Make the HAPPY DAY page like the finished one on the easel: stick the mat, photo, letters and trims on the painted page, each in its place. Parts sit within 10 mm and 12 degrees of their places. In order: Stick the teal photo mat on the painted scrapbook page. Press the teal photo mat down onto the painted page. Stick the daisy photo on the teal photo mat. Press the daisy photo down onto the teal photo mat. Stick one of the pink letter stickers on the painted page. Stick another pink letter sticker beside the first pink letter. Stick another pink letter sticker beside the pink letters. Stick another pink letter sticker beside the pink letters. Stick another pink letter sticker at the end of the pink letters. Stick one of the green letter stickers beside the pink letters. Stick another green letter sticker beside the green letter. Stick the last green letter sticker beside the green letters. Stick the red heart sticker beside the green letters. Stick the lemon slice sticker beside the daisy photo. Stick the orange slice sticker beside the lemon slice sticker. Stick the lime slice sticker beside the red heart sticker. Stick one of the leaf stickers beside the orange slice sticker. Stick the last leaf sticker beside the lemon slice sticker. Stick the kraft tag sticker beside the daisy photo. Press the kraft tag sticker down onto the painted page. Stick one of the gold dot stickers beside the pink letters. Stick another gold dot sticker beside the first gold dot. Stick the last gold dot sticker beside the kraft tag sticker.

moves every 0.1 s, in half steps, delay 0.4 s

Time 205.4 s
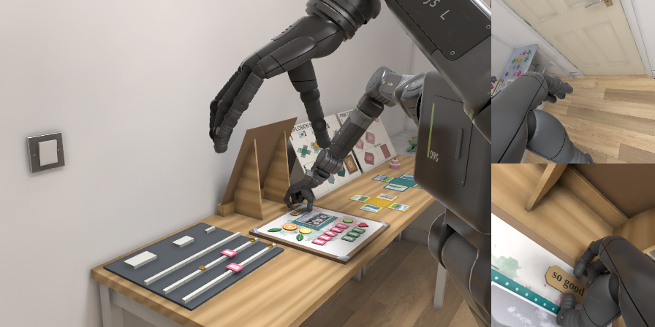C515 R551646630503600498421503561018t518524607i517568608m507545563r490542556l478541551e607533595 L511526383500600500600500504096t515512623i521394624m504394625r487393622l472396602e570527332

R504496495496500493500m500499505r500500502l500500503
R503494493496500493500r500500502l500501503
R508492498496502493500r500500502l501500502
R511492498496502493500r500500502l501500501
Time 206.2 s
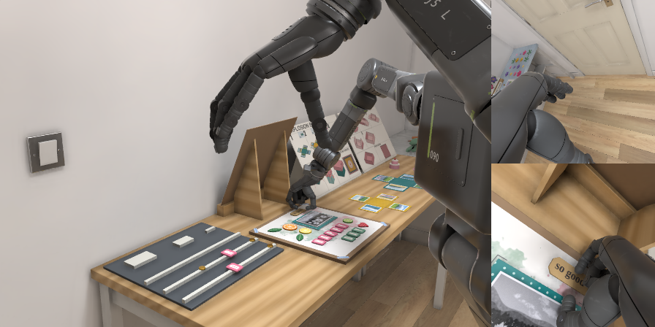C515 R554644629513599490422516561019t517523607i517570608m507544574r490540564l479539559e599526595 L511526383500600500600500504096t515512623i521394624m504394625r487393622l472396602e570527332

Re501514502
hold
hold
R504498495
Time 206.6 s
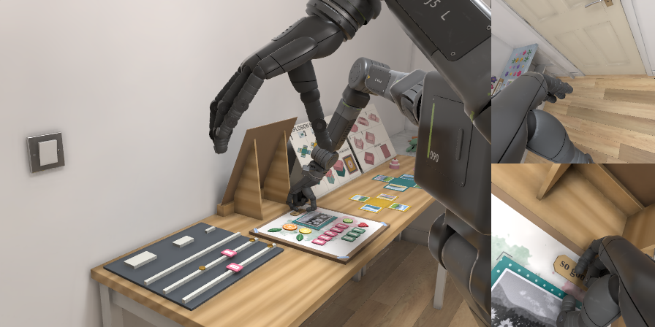C515 R553646628515598488422519560018t517523607i517569607m507544574r490540566l479539560e593527594 L511527382500600500600500504096t515512623i521394624m504394625r487393622l472396602e570527332

R503486493502502499500i499503502
R499476487502504499500i499503502
R491474477i500501500
R488478470500504500500e524488502
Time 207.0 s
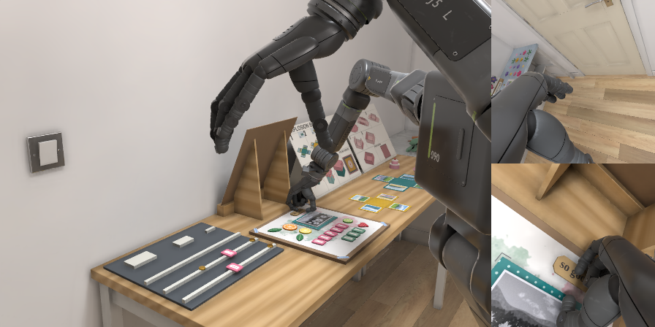C515 R553646628515598488422519560018t517523607i517568607m507544574r490540566l479539560e594527594 L511526382500600500600500504096t515512623i521394624m504394625r487393622l472396602e570527332

R484480465501504502500i500499499e530494503
R474484453501506502500e527498502
R460486431503508501500
R445488409504510502500
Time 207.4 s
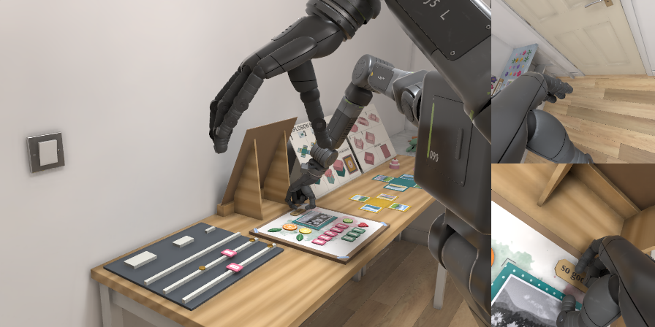C515 R551642624514598488424518562019t517523607i517571608m507544574r490540566l479539560e597524594 L511526382500600500600500504096t515512623i521394624m504394625r487393622l472396602e570527332

R435490401504510502500
R432492401504510502500t500501500
R435496401504510502500
R435496404505510504500
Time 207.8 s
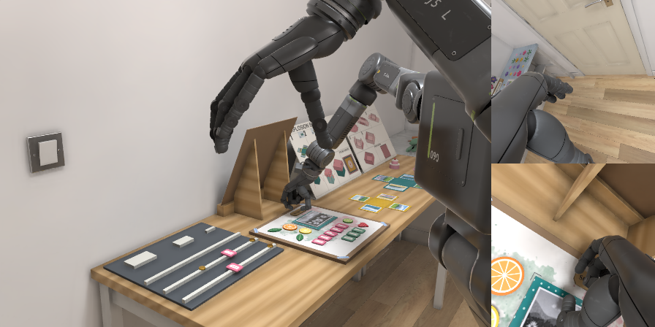C515 R544640612513599489427517566019t517523607i517570608m507544574r490540566l479539560e602524595 L511526383500600500600500504096t515512623i521394624m504394625r487393622l472396602e570527332

R435498404505510504500
R432498403504512502500
R430498404504512502500
R429498407504512502500
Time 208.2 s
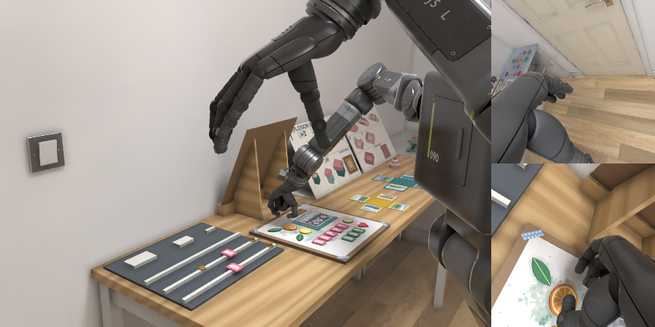C515 R531639593510599491431513571018t517524607i517570608m507544574r490540566l479539560e600535595 L511527382500600500600500504096t515512623i521394624m504394625r487393622l472396602e570527332

R429500407504510502500
R429500407504510502500
R429500410505510504500e429584445
R426500409505510504500e424574436
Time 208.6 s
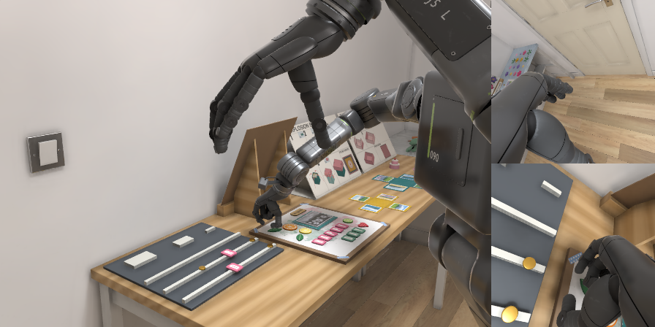C515 R517639575507599493437510577018t517524607i517570608m507544574r490540566l479539560e594554592 L511527382500600500600500504096t515512623i521394624m504394625r487393622l472396602e570527332

R424500410505512504500e421566429
R424500410502512503500
R425502412504512502500
R426502414504510502500
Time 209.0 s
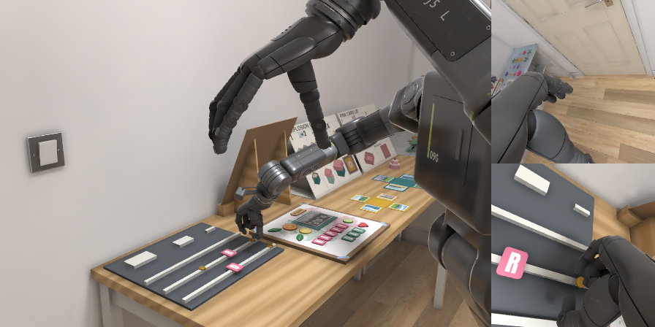C515 R501639555505600496443506582018t517524607i517570608m507544574r490540566l479539560e581572581 L511527382500600500600500504096t515512623i521394624m504394625r487393622l472396602e570527332

R425504415505510504500
R434510426503510505500
R447516441502508503500
R465520463502506503500
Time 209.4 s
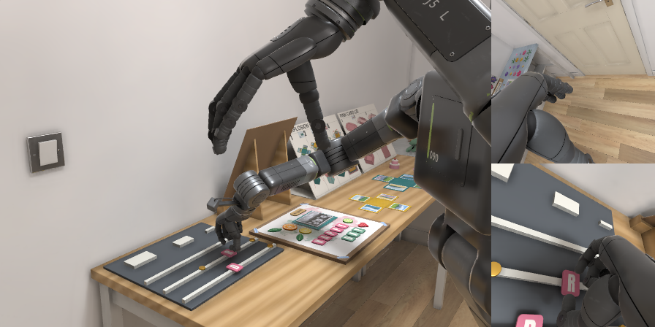C515 R488640540503600497448504586018t517524607i517570608m507544574r490540566l479539560e565582564 L511527382500600500600500504096t515512623i521394624m504394625r487393622l472396602e570527332

R484518482
R497514495
hold
R502502503500500500500
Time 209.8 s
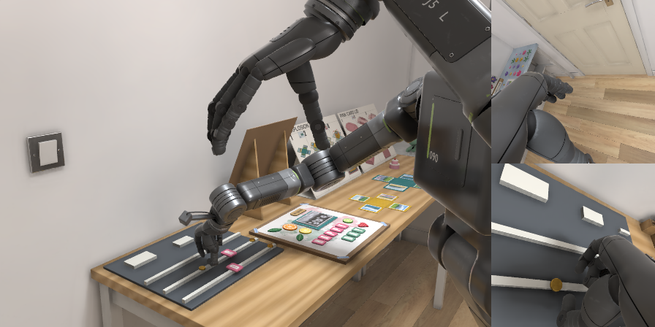C515 R476643528501600499453501588018t517524607i517570608m507544574r490540566l479539560e554585549 L510527382500600500600500504096t515512623i521394624m504394625r487393622l472396602e570527332

hold
hold
R500502500t500502500i500498500
R500508500t501505500i501495500
